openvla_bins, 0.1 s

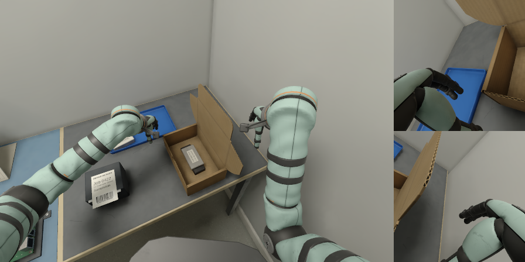R 169 1 528, 1 63 77, 7 -77 63, 81, tips 13 -10 103, 18 89 104, 3 90 105. L -170 11 696, 1 63 77, -12 77 -63, 54, tips 13 -6 105, 18 -72 106, 3 -73 105. Base. Camera 657, 0 -63 -77

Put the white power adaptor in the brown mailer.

128 128 128 128 128 128 255 128 128 128 128 128 128 128 128 128 119 126 130 128 118 117 173 128 128 128 128 128 128 128 128 128 128 128 128
